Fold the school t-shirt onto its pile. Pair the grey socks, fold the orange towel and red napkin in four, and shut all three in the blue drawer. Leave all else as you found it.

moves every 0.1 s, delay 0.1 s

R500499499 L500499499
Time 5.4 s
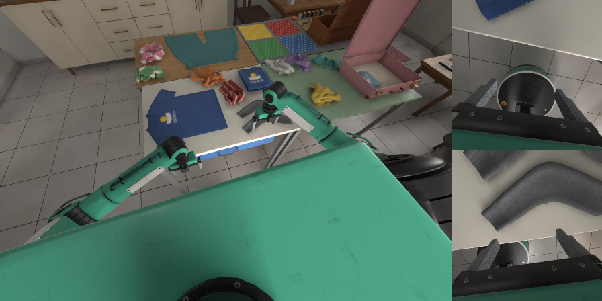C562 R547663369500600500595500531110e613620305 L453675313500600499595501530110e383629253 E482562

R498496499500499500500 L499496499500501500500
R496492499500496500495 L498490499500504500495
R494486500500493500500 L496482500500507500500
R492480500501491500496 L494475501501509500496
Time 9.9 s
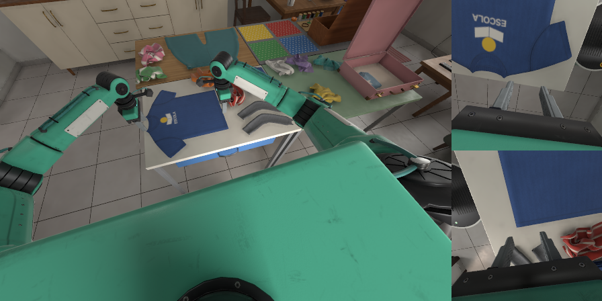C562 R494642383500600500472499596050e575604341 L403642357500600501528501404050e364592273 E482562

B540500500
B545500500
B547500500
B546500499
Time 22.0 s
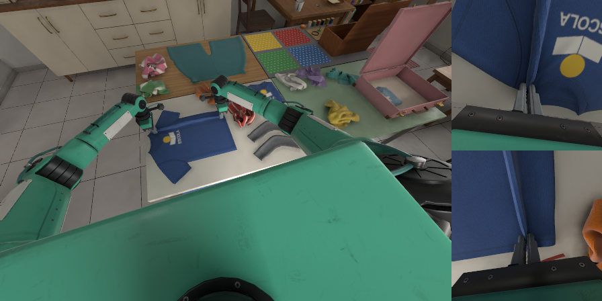C562 R491675396500600500472500596004e563611337 L400675369500600500528500404004e378603280 E482562

L500503499
hold
hold
R501503499
L500502498
hold
hold
R501502499 L499503499
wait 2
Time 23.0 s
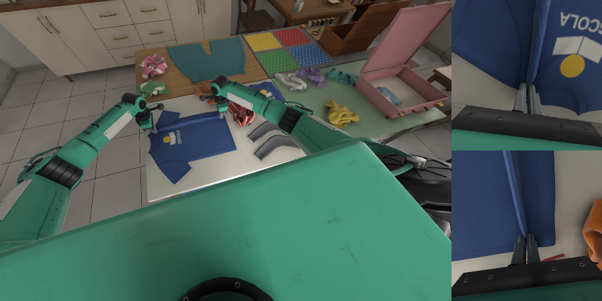C562 R491675396500600500472500596004e563611337 L400675370500600500528500404004e378603280 E482562

hold
R501499498 L500499498
R501494498501500500500 L500495498
R501488499 L499489498501499501500
R501483499502500500500 L500482497502499501500
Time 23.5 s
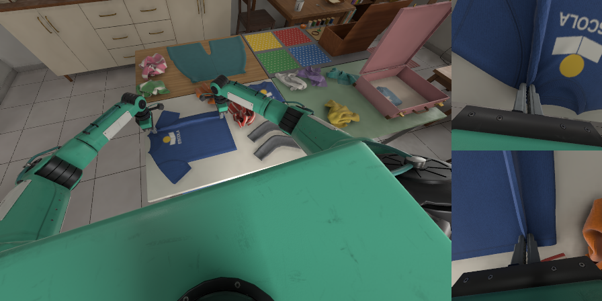C563 R492673395500600501472499596004e565611336 L400674369500600500528500404004e377602279 E482562

R501478498503500501500 L500478497503500501500
R501475498503500501500 L500475498503500501500
R501474499503500501500 L500474499503500501500
R500474500503500501500 L500475499504500501500
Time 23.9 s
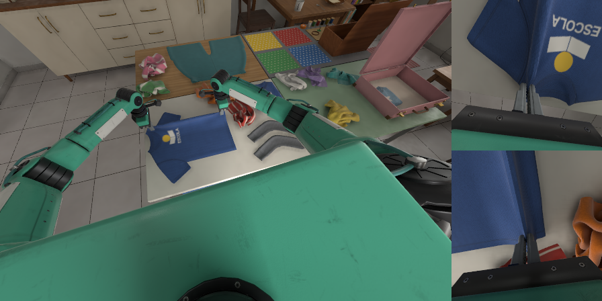C562 R492664395499600505472495596004e569609338 L400664368498600505528505404004e373599277 E482562

R500474500504500501500 L500474499504500501500
R501474499504500501500 L500474500504500501500
R501474500504500502500 L500473500504500501500
R500474500505500502500 L500474500505500502500
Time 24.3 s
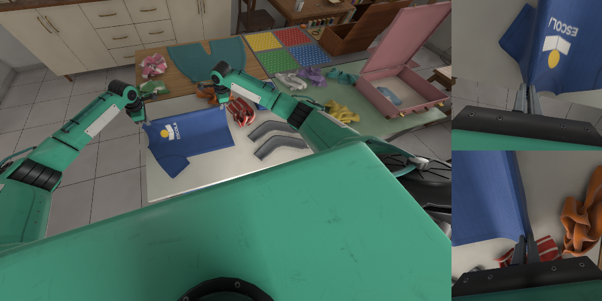C562 R492654395497599510472489595004e572607338 L400654369497599510528511405004e370596275 E482562

R500474500505500501500 L500474500505500502500
R500475500505500501500 L500475500505500502500
R500478500505500502500 L500477500505500501500
R500481500504500502500 L500481500504500501500e495492499
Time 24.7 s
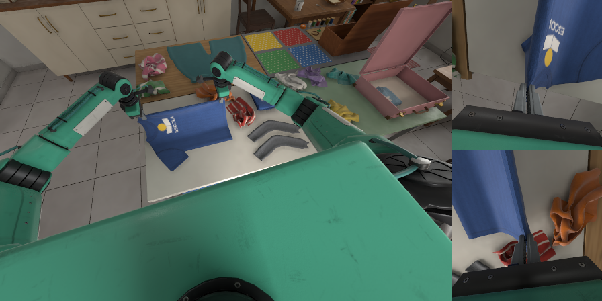C562 R492642396494598519473481594004e575603340 L400642369494598519528520406004e366592273 E482562

R501485500503500501500 L500486500503500501500
R501490500502500500500 L500490500502500501500
R500495500501500500500 L501494499
L501497499501500500500
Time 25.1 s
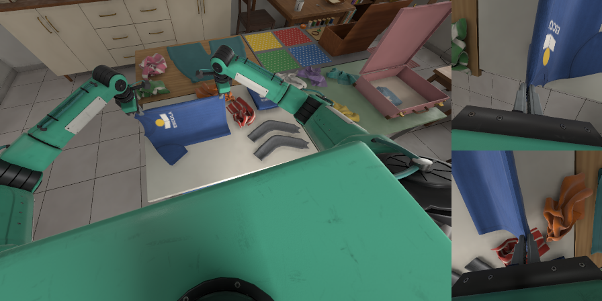C562 R492637396493597522473477593004e576602340 L400637369492597522528523407004e364590273 E482562

hold
hold
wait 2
R501499498
hold
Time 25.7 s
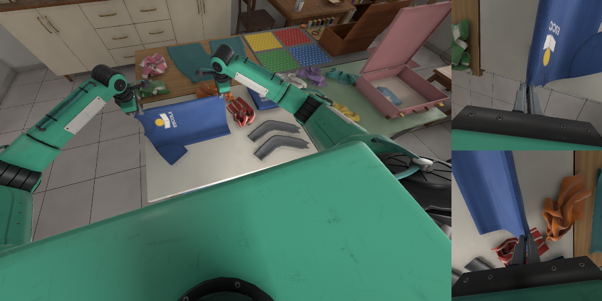C562 R491636396493597523473476593004e576602340 L400636369492597523528524407004e364590272 E482562

hold
L500499499
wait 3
R500495500501500500500 L500495499
R500491501502500501500 L500490500501500501500
R500486501502500501500 L500485501503500501500
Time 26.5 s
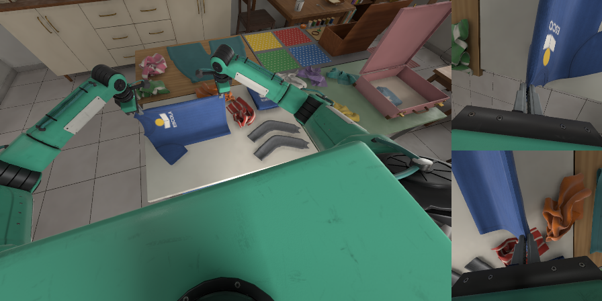C562 R491635396493597523473475593004e576602340 L400635369492597523528524407004e364590273 E482562

R500481502503499501500 L500481502503500501500
R499476504504499501500 L499476503503500501500
R498473506504500501500 L498473505504499501500
R498471507505500501500 L498472506505499501500
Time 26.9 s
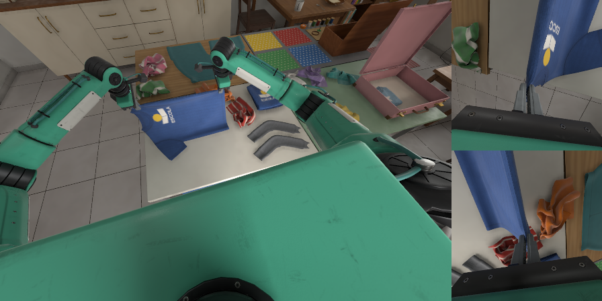C562 R491627398491596528473471592004e576598342 L399626371491596528527529408004e363586273 E482562

R498471507505499501500 L498472506505500502500
R498472508505499501500 L498471507505500502500
R497472509505500501500 L498472508504500501500
R497472510504500502500 L498472508504500501500
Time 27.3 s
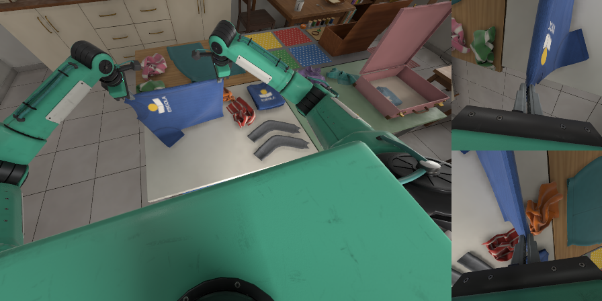C562 R490614402489593535472464589004e575593345 L398614375489593534527536411004e362582275 E482562

R497473510504500502500 L498473508505499501500
R497473510505500501500 L498473509505499502500
R497472510505499501500 L497472509505500502500
R497473511505499501500 L497473510505500501500
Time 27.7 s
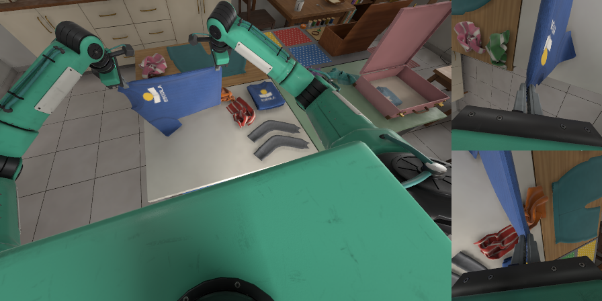C562 R488604406487591540473458587004e573589347 L397604378487591540527542413004e363578277 E482562

R497474512505500501500 L497474511505500501500
R496474514505500502500 L496475512505500502500e504486510
R495475515504500502500 L496475513504499501500
R496479513504500501500 L497478511504499501500
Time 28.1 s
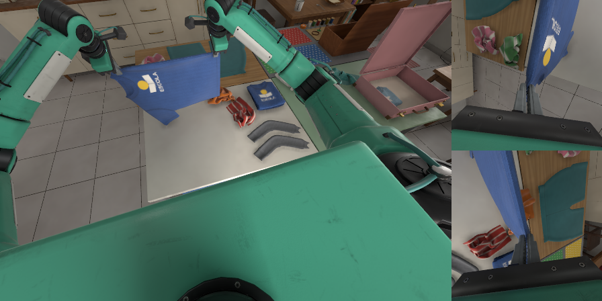C562 R486591413485587547474451583004e570582350 L395591384485587546526549417004e364572280 E482562

R497483511504500501500 L497483509504500501500
R498487507 L498487507503500501500
R499490504502500500500 L498490505
R500495502
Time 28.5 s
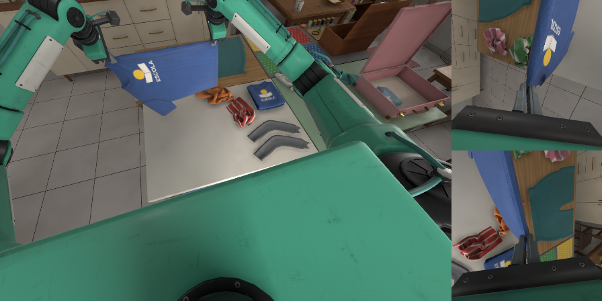C562 R484585418484585550474447581004e568579351 L394585389484585550526553419004e365569282 E482562

R500498500 L501498499
hold
hold
hold
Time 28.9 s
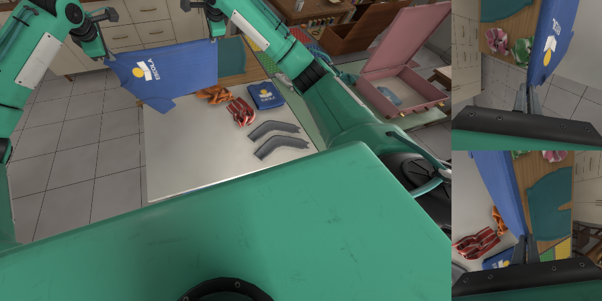C562 R484584418484585551474447580004e567578351 L393584389484585550526553419004e365569282 E482562

hold
hold
hold
hold
